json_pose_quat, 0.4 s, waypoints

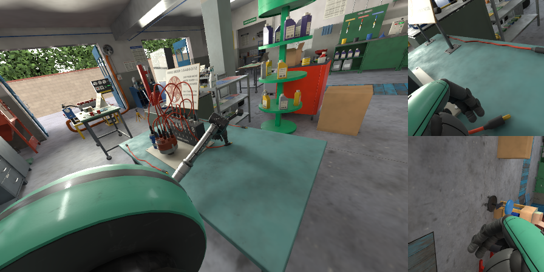R 448 -365 1144, 22 -68 -70, 77 56 -31, 24, tips 15 28 124, 23 66 125, 7 66 125, -10 40 66, -21 39 60. L 511 600 851, 27 5 -96, -21 -97 -11, 24, tips 15 -27 125, 24 -67 125, 6 -66 125, -10 -40 66, -21 -39 60. Base. Head 59 22. Camera 149 79 1238, 38 79 -47, 84 -52 -19
{"right": {"position": [0.448, -0.365, 1.144], "rotation": [0.254, 0.365, 0.847, -0.292], "gripper": 0.024, "thumb": [0.015, 0.028, 0.124], "index": [0.023, 0.066, 0.125], "middle": [0.007, 0.066, 0.125], "ring": [-0.010, 0.040, 0.066], "little": [-0.021, 0.039, 0.060]}, "left": {"position": [0.511, 0.600, 0.851], "rotation": [0.042, -0.984, 0.112, -0.132], "gripper": 0.024, "thumb": [0.015, -0.027, 0.125], "index": [0.024, -0.067, 0.125], "middle": [0.006, -0.066, 0.125], "ring": [-0.010, -0.040, 0.066], "little": [-0.021, -0.039, 0.060]}, "base": [0.000, 0.000, 0.000], "head": [1.029, 0.385]}

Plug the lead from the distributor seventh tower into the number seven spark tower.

{"left": {"position": [0.528, 0.610, 0.831], "rotation": [0.038, -0.982, 0.130, -0.132]}}
